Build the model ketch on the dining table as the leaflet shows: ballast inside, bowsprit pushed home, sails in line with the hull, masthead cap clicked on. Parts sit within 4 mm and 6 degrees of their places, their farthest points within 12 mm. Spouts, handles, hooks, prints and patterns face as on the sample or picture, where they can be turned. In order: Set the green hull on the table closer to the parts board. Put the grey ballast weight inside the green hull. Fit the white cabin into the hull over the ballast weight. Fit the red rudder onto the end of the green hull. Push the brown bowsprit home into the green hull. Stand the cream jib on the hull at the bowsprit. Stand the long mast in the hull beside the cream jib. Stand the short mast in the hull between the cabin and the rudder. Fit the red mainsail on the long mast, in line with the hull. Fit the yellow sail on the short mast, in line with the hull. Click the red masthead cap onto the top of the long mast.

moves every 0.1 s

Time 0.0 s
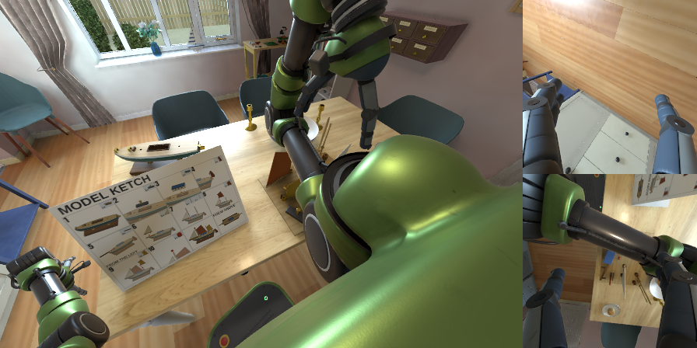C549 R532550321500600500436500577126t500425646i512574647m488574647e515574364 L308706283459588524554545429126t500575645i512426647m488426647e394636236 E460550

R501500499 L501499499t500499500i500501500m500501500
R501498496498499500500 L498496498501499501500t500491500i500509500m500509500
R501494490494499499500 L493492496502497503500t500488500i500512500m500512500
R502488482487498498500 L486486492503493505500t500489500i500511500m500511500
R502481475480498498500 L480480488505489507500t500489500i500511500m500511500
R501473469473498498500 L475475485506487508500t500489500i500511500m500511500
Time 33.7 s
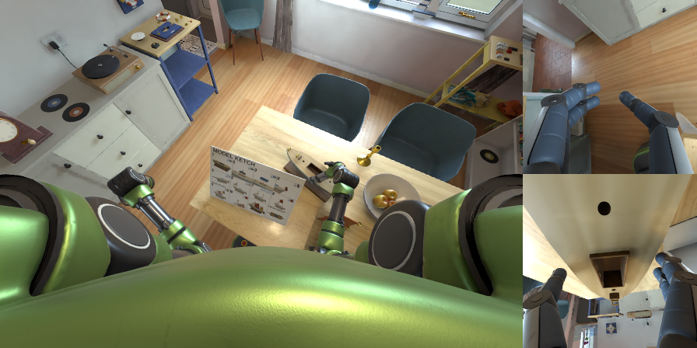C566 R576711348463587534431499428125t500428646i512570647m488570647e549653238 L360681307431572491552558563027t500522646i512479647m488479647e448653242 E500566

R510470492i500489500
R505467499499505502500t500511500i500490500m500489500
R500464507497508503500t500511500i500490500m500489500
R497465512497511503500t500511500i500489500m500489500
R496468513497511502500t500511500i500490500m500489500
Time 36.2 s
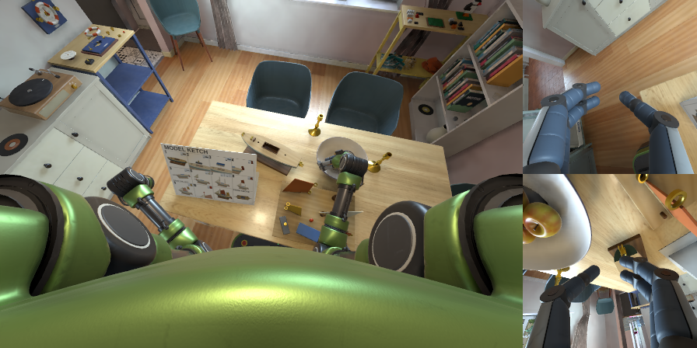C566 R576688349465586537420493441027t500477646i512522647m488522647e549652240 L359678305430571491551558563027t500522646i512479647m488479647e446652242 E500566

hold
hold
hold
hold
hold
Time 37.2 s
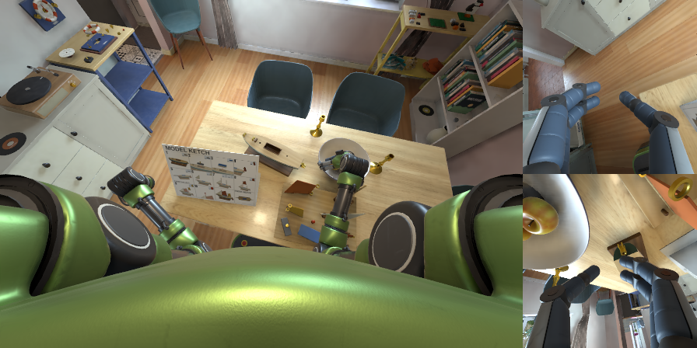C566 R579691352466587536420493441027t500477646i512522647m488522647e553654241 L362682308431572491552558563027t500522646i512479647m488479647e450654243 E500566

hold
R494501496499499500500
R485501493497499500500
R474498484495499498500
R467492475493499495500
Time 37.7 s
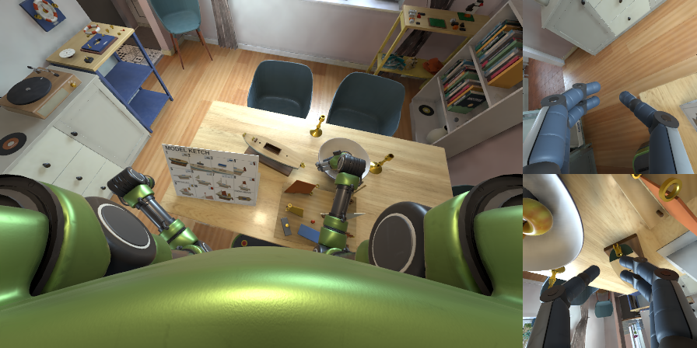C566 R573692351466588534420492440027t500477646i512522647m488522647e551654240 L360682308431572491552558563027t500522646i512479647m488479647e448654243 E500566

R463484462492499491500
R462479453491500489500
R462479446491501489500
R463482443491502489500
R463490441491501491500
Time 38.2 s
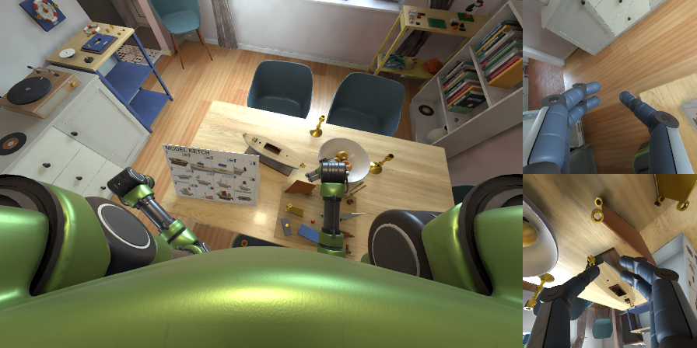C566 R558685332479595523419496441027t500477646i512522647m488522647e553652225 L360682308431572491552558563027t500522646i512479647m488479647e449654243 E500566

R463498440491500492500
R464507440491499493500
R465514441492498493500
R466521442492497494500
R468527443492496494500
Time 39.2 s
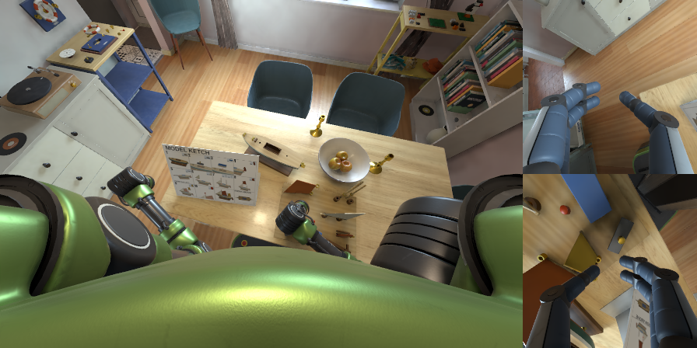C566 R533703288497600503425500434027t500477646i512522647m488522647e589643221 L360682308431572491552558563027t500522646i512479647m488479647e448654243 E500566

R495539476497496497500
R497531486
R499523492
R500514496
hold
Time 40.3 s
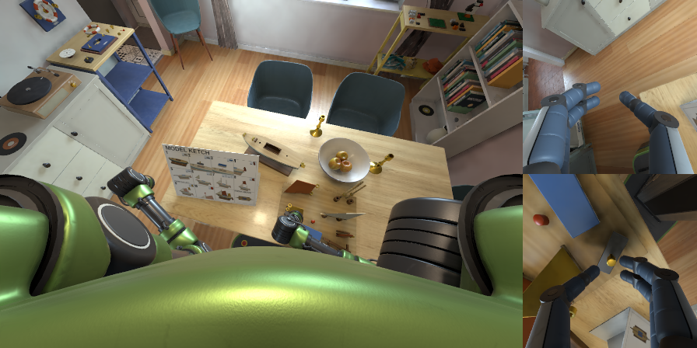C566 R531717281500600500426500433027t500477646i512522647m488522647e591644227 L360682308431572491552558563027t500522646i512479647m488479647e448654243 E500566

R499516501500503500500
R499517501
R500516500
R500514500
R500510499
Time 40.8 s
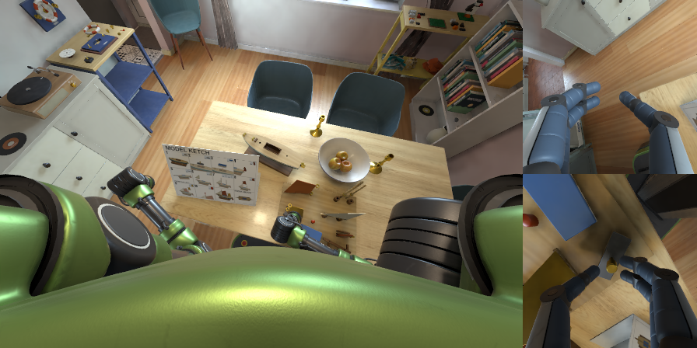C566 R531724282500600500424500434027t500477646i512522647m488522647e589645227 L360682308431572491552558563027t500522646i512479647m488479647e448654243 E500566

R500506499
hold
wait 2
Rt500504500i500495500m500495500
Rt500505500i500494500
Rt500505500i500494500m500494500
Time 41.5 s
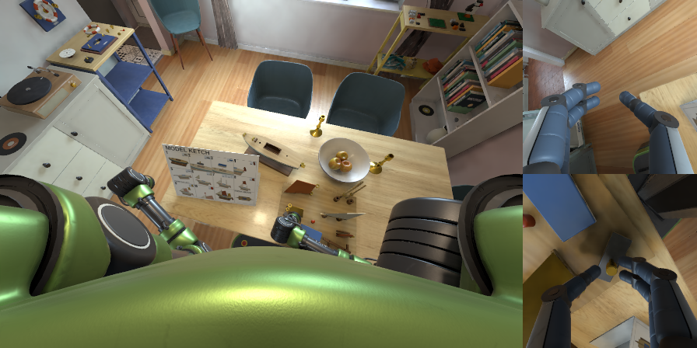C566 R531725282500600500425500434022t500480646i512519647m488519647e589645228 L360682308431572491552558563027t500522646i512479647m488479647e448654243 E500566

Rt500505500i500494500m500494500
Rt500505500i500494500m500494500
Rt500505500i500494500m500494500
Rt500505500i500493500m500494500
Rt500505500i500493499m500497499
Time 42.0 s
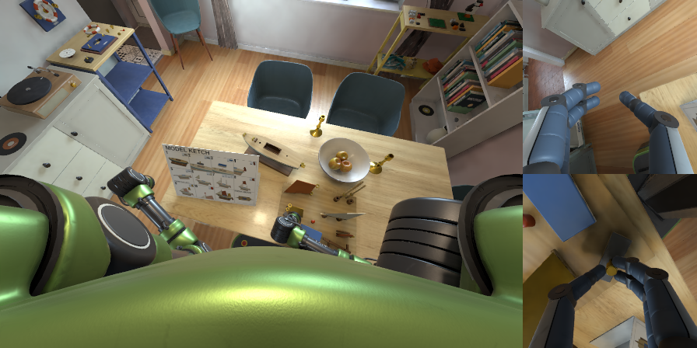C566 R531725282500600500425500434008t500486646i512512648m488512647e589645228 L360682308431572491552558563027t500522646i512479647m488479647e448654243 E500566

Rt500503498i500496498m500496498
Rt500509495i500492496m500492496
Rt500515493i500488494m500488495
Rt500512495i500491496m500490496
hold
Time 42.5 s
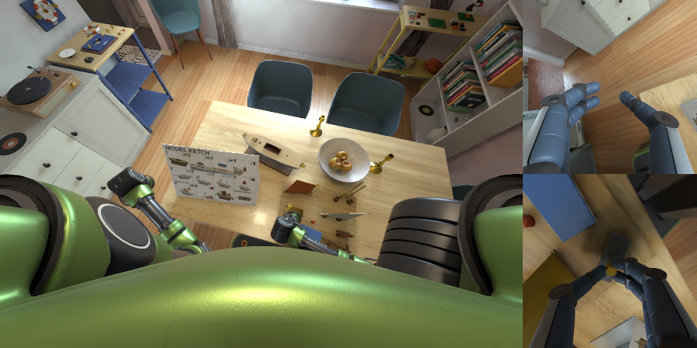C566 R531725282500600500425500434005t500488645i512510647m488510646e589645228 L360682308431572491552558563027t500522646i512479647m488479647e448654243 E500566

Ri500491496
hold
hold
R500493500
R500485500
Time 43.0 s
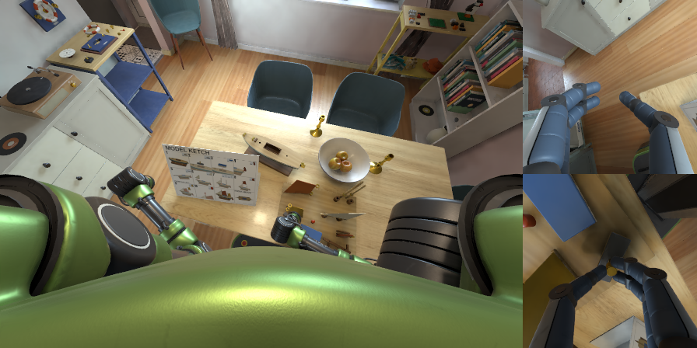C566 R531724282500600500425500434005t500488645i512510647m488510646e589645228 L360682308431572491552558563027t500522646i512479647m488479647e448654243 E500566

R499477500
R497473502499499500500t500512495i500490496m500490496
R487469510498495500500t500514494i500488495m500489495
R478469521497491501500t500515493i500487494m500487495
R470472537497488501500
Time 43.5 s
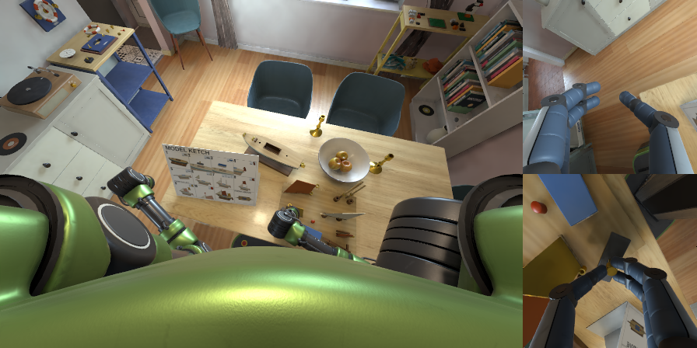C566 R526713286499600498429498430004t500488645i512510647m488510646e587646227 L360682308431572491552558563027t500522646i512479647m488479647e448654243 E500566

R469476551497486501500
R473480561498486500500
R479482567498486500500
R484484570499486499500
R488484571499486500500
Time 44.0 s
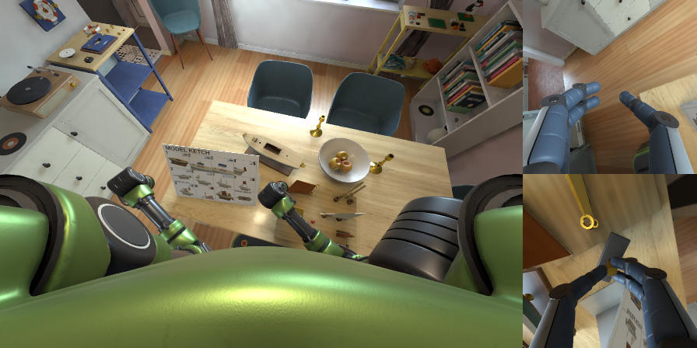C566 R517706311500600494444495417004t500489645i512509647m488510647e567653235 L360682308431572491552558563027t500522646i512479647m488479647e449654243 E500566

R491484571499486500500
R493484571499485500500
R495483572499485500500
R497483572500484500500
R499483571500484501500
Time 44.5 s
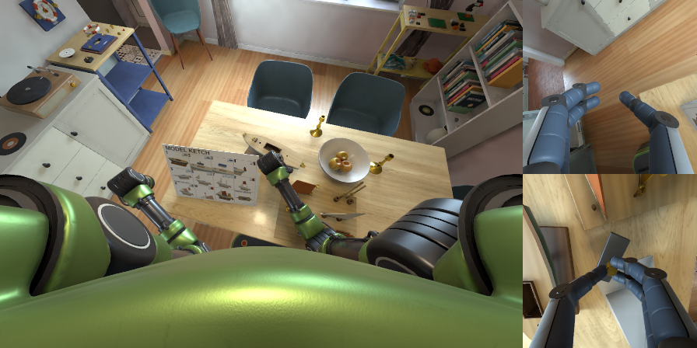C566 R516700341501600491463492408004t500489644i512510647m488510647e552654253 L362682308431572491552558563027t500522646i512479647m488479647e450654243 E500566

R501483571500484501500
R502484571500484502500
R503486571501483502500
R503488569502483502500
R503491565503484502500
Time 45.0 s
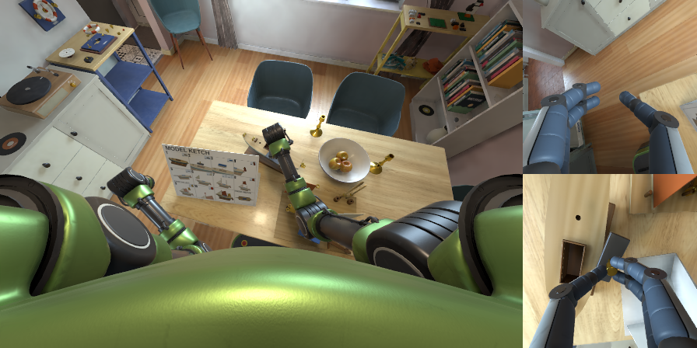C566 R516695370501600491485492401004t500489644i512510647m488510647e544650275 L362682308431572491552558563027t500522646i512479647m488479647e450654242 E500566

R503496557503486502500
R503501546503488502500
R502506531
R501508518502495501500
R500506507
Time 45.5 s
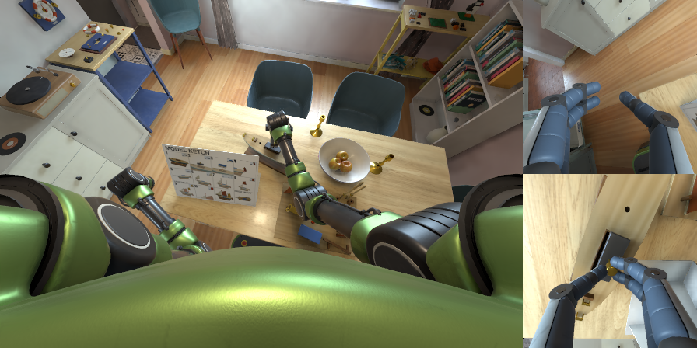C566 R517697385501600494499494400004t500489644i512510647m488510647e542644288 L362682307431572491552558563027t500522646i512479647m488479647e450654242 E500566

R500502502
hold
R501499499
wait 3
R500498499
R500499500501501500500m500486493
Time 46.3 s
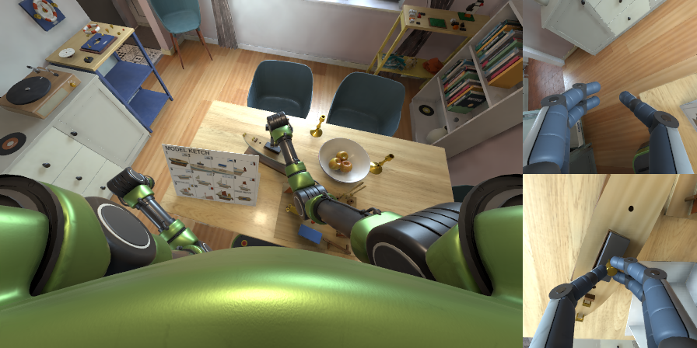C566 R517698386500600495500495400004t500489644i512510647m488510647e542644288 L362682308431572491552558563027t500522646i512479647m488479647e450654242 E500566

R499500500
R499502501501502500500
R498502501501502500500
R499502501501502500500
R499502500501502500500
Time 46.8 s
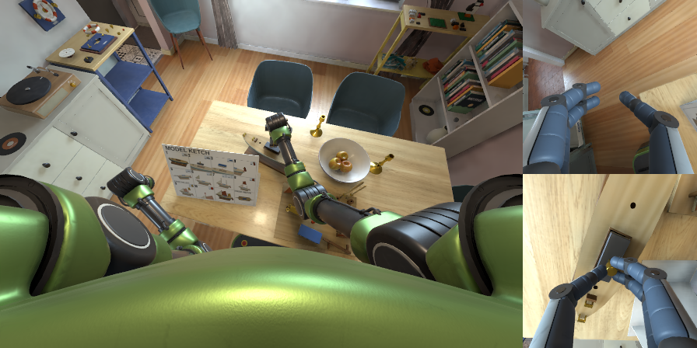C566 R516699387500600496497496400004t500489644i512509647m488510646e542644289 L362682308431572491552558563027t500522646i512479647m488479647e450654242 E500566

R500503500
R500504499
R500505499
R500505499
R501505499
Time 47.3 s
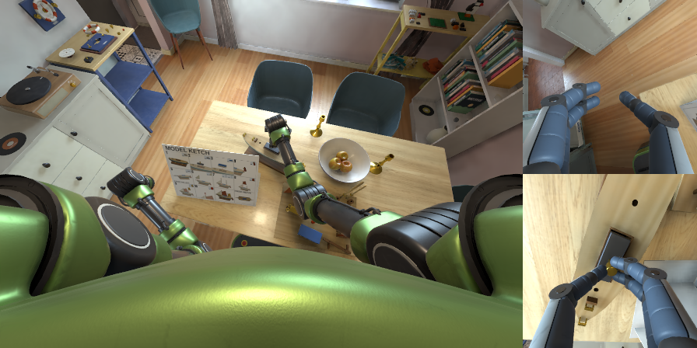C566 R516702387500600496496496400004t500489644i512509647m488510646e542644289 L362682308431572491552558563027t500522646i512479647m488479647e450654242 E500566

R501505499
R501505499
R501505499
R500505499
R500505499
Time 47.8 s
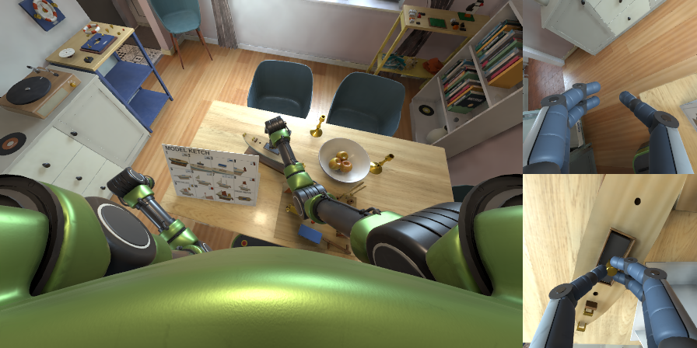C566 R516704387500600496496496400004t500489644i512509647m488510646e542644289 L362682308431572491552558563027t500522646i512479647m488479647e450654242 E500566

R500505499
R501505499
R501505499
R501505499
R501505499
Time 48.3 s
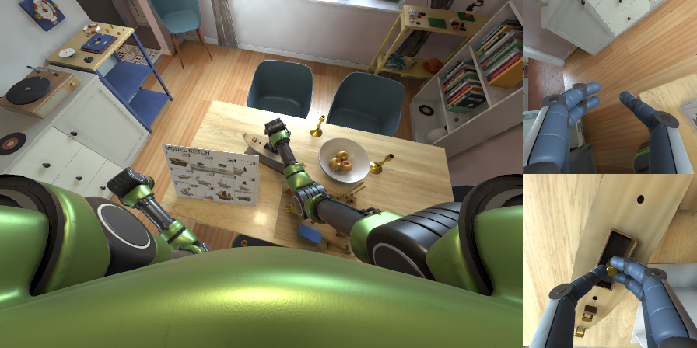C566 R516707387500600496496496400004t500489644i512509647m488510646e542644289 L362682308431572491552558563027t500522646i512479647m488479647e450654242 E500566

R500504499
R500503499
hold
hold
hold
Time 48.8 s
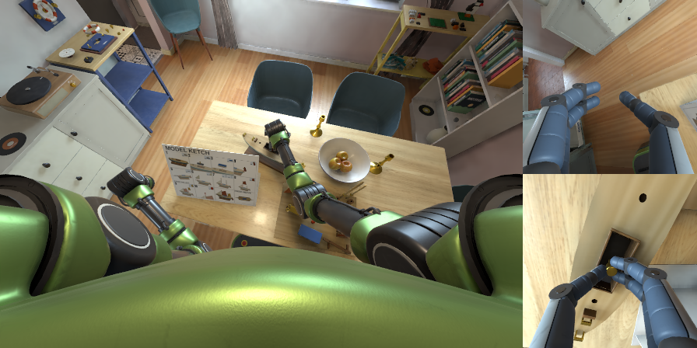C566 R516709387500600496496496400004t500489644i512509647m488510646e542643289 L362682308431572491552558563027t500522646i512479647m488479647e450654242 E500566

R501500499t500507497i500493497m500493497
Rt500501500i500500501m500500501
Rt500498500i500502500m500501500
Rt500497500i500503500m500503500
Ri500503499
hold
Rt500497500m500502500
hold
Ri500501500m500502500
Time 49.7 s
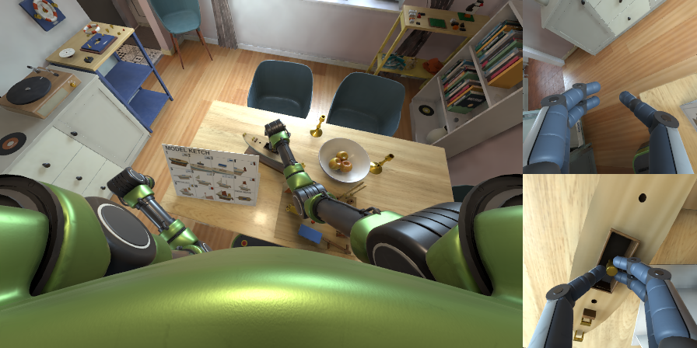C566 R516709387500600496496496400010t500486644i512513646m488513646e542643289 L362682308431572491552558563027t500522646i512479647m488479647e450654242 E500566

Rt500497501
Rt500496501m500502500
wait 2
R501492500t500496502m500502501
R501484500t500490502i500507500m500508501
R501476500t500479502i500515500m500515501
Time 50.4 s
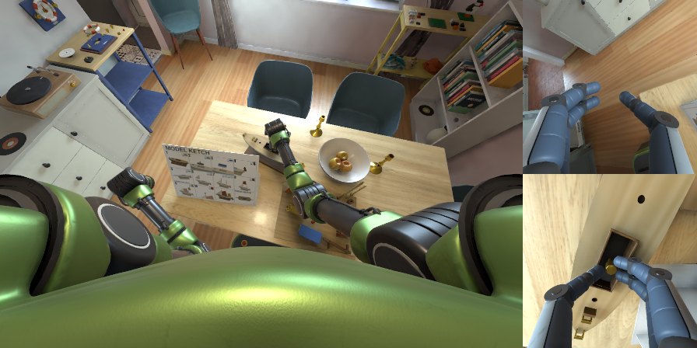C566 R516707387500600496496496400016t500482645i512515646m488516646e542643289 L362682308431572491552558563027t500522646i512479647m488479647e450654243 E500566

R501470498t500477500i500523500m500522500
R503465490501501500500t500479500i500524500m500523500
R506462479501503500500
R511464463502505500500t500494500
R516467449503507500500
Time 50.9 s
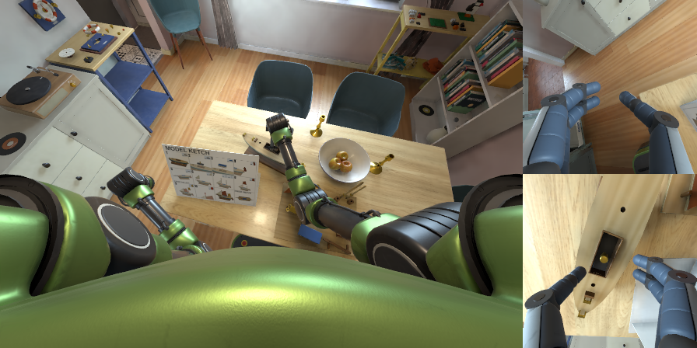C566 R518694382500600498493498400068t500456646i512541647m488541647e543646283 L362682308431572491552558563027t500522646i512479647m488479647e450654242 E500566

R520472439504508500500 L501499499
R522476434504509501500
R523480433505509501500
R524482432505508500500
R526485432505508500500
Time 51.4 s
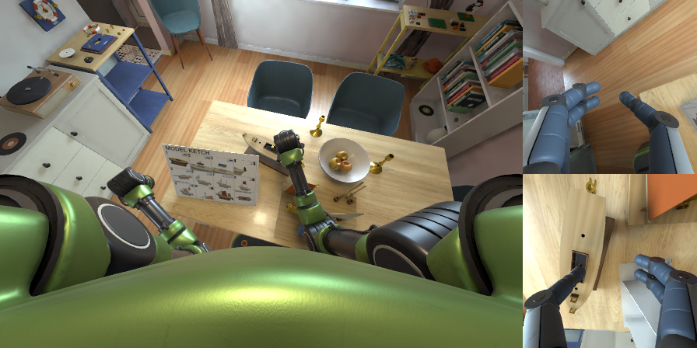C566 R526684357500600505482505402069t500456646i512543646m488543647e551654259 L362682308431572491552558563027t500522646i512479647m488479647e450654243 E500566

R528488432505508500500
R531492434505508500500
R533495435504507499500
R535500436503507499500
R535506437502507499500
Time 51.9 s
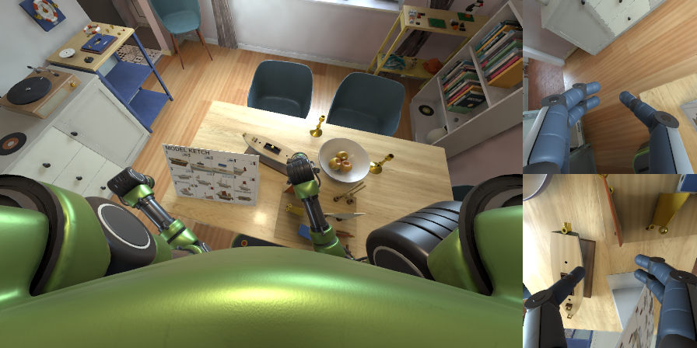C566 R536681331501599512472512405069t500456646i512543646m488543647e561652230 L360682308431572491552558563027t500522646i512479647m488479647e449654243 E500566

R535513438500506499500
R533520439499506499500
R531526440498505499500
R527531441497505500500
R523536442496504501500
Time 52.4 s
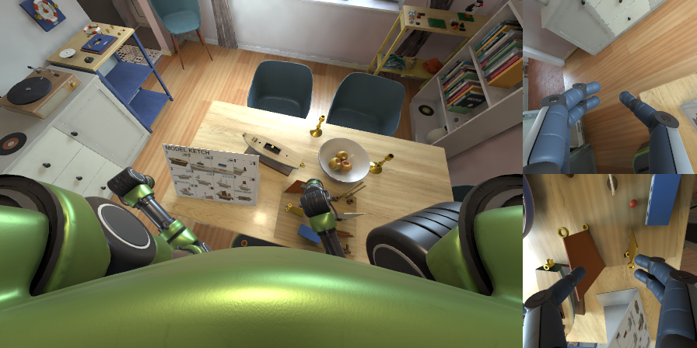C566 R549689306503599511464511407069t500456646i512543646m488543647e569641202 L360682308431572491552558563027t500522646i512479647m488479647e448654243 E500566

R520539443495504501500
R517542444495503501500
R515543445495503501500
R514544448495503502500
R512544453495503502500
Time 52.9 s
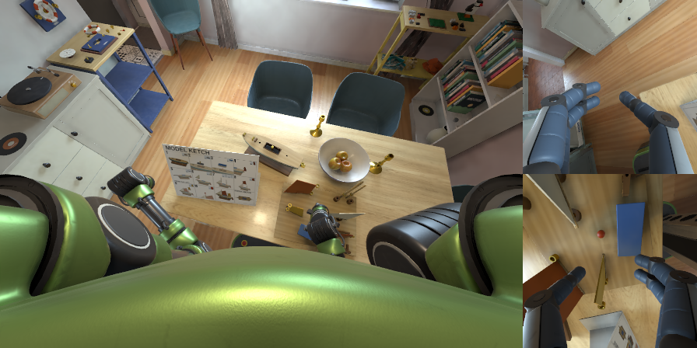C566 R557707284501600504459504409069t500456646i512543646m488543647e572628186 L360682308431572491552558563027t500522646i512479647m488479647e448654243 E500566

R509541462496503501500
R506537471497502501500
R504529482
R502522490
R501513496
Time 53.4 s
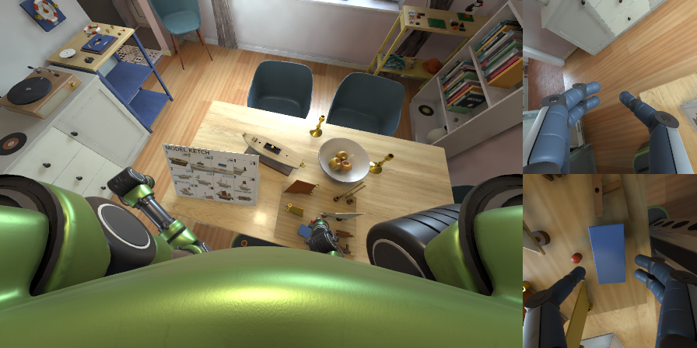C566 R559721272500600500457500410069t500456646i512543646m488543647e570625182 L360682308431572491552558563027t500522646i512479647m488479647e448654244 E500566

hold
hold
hold
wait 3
R500500501
hold
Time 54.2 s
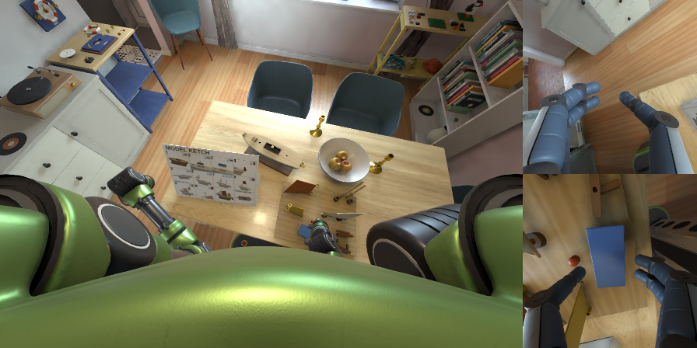C566 R559722272500600500457500410069t500456646i512543646m488543647e570625183 L360682308431572491552558563027t500522646i512479647m488479647e448654243 E500566

hold
hold
R501503500
R502507500
R502512500
R501516501500499500500
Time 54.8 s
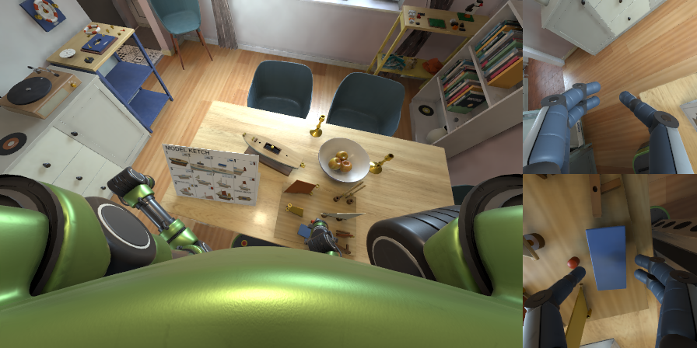C566 R559724272500600500457500410069t500456646i512543646m488543647e566626183 L360682308431572491552558563027t500522646i512479647m488479647e448654243 E500566

R501519500
R501519501
R501517500
R500513500
R500508500
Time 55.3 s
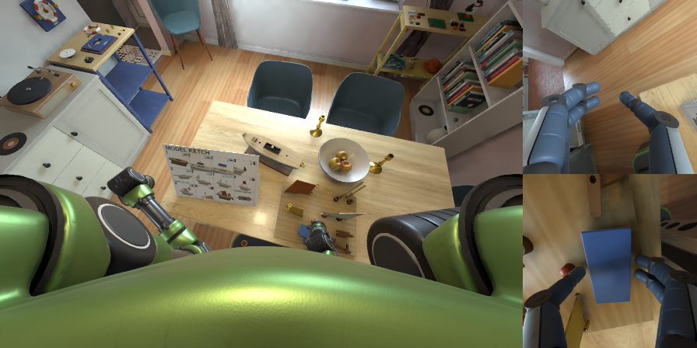C566 R560731273500600500458500409069t500456646i512543646m488543647e562629185 L360682308431572491552558563027t500522646i512479647m488479647e448654243 E500566

hold
hold
Rt500504500i500496500m500496500
Rt500505500i500495500m500495500
Ri500495500
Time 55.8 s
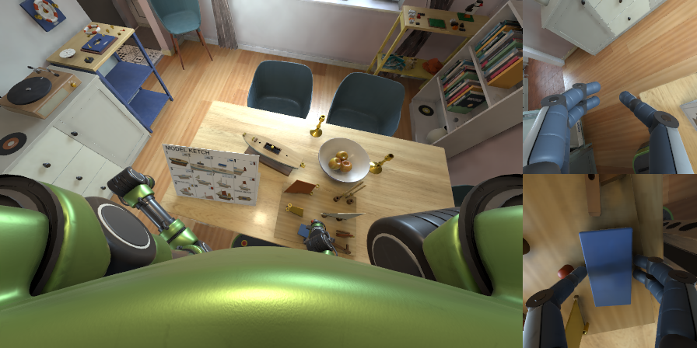C566 R560732273500600500458500409063t500459646i512539646m488539647e562629185 L360682308431572491552558563027t500522646i512479647m488479647e448654243 E500566

Rt500505500i500495500m500495500
Rt500505500i500495500m500495500
Rt500505500i500495500m500495500
Rt500505500i500495500m500495500
Rt500505500i500495500m500495500
Rt500502500i500495500m500495500
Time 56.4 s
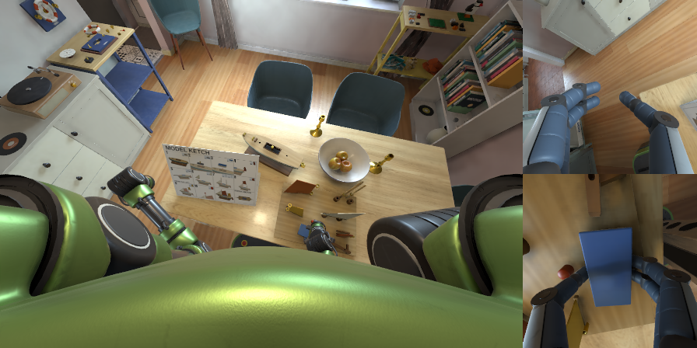C566 R560732273500600500458500409050t500466646i512533647m488533647e562629185 L360682308431572491552558563027t500522646i512479647m488479647e448654243 E500566

Rt500503500i500498500m500498500
Rt500508498i500495499m500495499
Rt500514496i500492498m500491498
Rt500515496i500490498m500490498
Ri500489498m500489498
Ri500488498
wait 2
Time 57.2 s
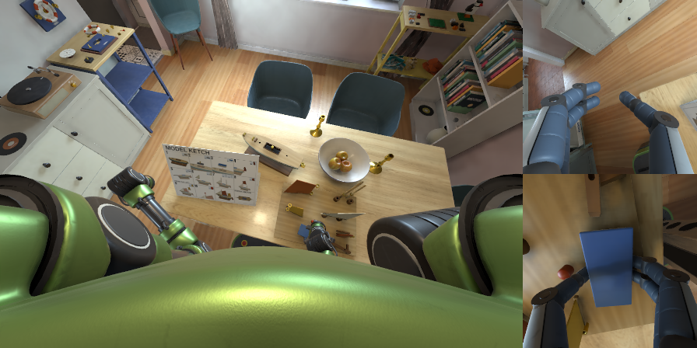C566 R560732273500600500458500409047t500468645i512533647m488532647e562629185 L360682308431572491552558563027t500522646i512479647m488479647e448654243 E500566

R500493500
R500486500
R501478501
R502471503500501499500
R506462510501503497500
